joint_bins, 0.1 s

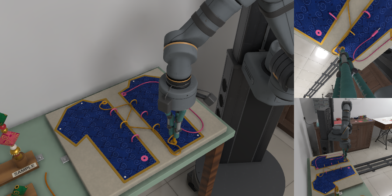R joints 24 61 22 119 -12 46 -29, 227 -378 47, 0 1 -100, -93 -36 0, 4. Torso joints 655. Base. Camera 801 -478 715, -74 2 -67, 5 100 -2

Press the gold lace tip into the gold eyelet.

128 128 128 128 128 128 128 0 128 128 128 128
